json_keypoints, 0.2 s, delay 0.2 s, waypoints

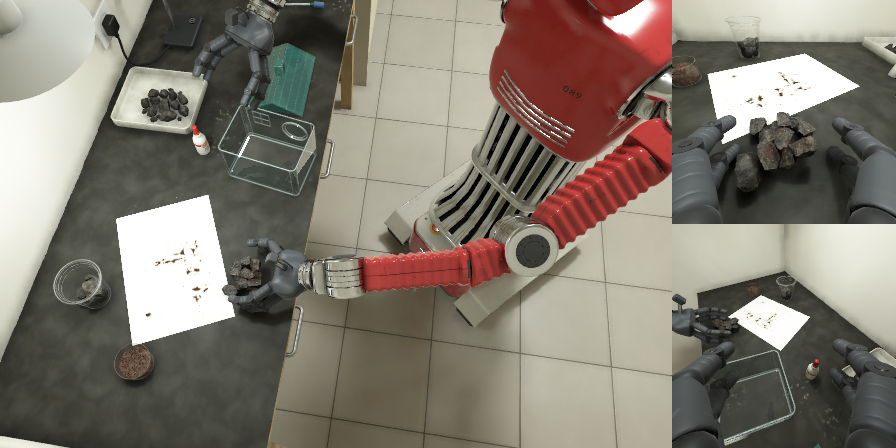R 660 -371 980, 79 25 -56, 31 -95 0, 109, tips 18 -62 146, 18 63 147, -18 63 147, -18 -63 147. L 825 -80 793, 56 -66 -50, -76 -65 0, 107, tips 18 61 147, 18 -61 146, -18 -61 146, -18 61 146. Camera 887 331 1808, -24 -35 -90, -81 59 -1
{"right": {"points": [565.3, -401.3, 1047.3, 640.1, -309.5, 979.8, 679.7, -432.3, 980.1], "thumb": [18.4, -62.5, 146.4], "index": [18.4, 62.6, 146.7], "middle": [-18.4, 62.6, 146.7], "ring": [-18.4, -62.6, 146.7]}, "left": {"points": [758.2, -1.1, 853.1, 777.0, -121.4, 793.2, 873.6, -39.3, 792.8], "thumb": [18.4, 61.5, 146.8], "index": [18.4, -61.3, 146.4], "middle": [-18.4, -61.3, 146.4], "ring": [-18.4, 61.3, 146.4]}}

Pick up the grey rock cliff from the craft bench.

{"right": {"points": [566.2, -400.6, 1046.6, 641.2, -308.8, 979.2, 680.4, -432.4, 979.0], "thumb": [18.4, -62.7, 146.3], "index": [18.4, 63.0, 146.7], "middle": [-18.4, 63.0, 146.7], "ring": [-18.4, -63.0, 146.7]}, "left": {"points": [760.9, -4.2, 849.2, 780.1, -124.5, 789.3, 876.6, -41.8, 789.0], "thumb": [18.4, 61.6, 146.8], "index": [18.4, -61.6, 146.3], "middle": [-18.4, -61.6, 146.3], "ring": [-18.4, 61.6, 146.3]}}
